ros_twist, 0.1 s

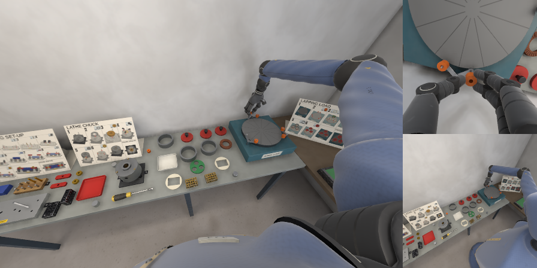R 916 -601 181, 8 1 -100, -21 98 -1, 14, tips 0 -19 176, 15 17 178, -15 17 178. Base. Head -12 46. Camera 137 -26 849, 68 -14 -72, -21 -98 0

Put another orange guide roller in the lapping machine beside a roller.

twist: {linear: {x: 0.006, y: 0.004, z: -0.059}, angular: {x: 0.09, y: -0.01, z: 0.00}}
gripper: {position: 0.000}
thumb: {thumb_x: 0.000, thumb_y: 0.000, thumb_z: 0.000}
index: {index_x: 0.000, index_y: 0.000, index_z: 0.000}
middle: {middle_x: 0.000, middle_y: 0.000, middle_z: 0.000}
cmd_vel: {linear: {x: 0.000, y: 0.000}, angular: {z: 0.00}}
head: {pan: 0.00, tilt: 0.00}
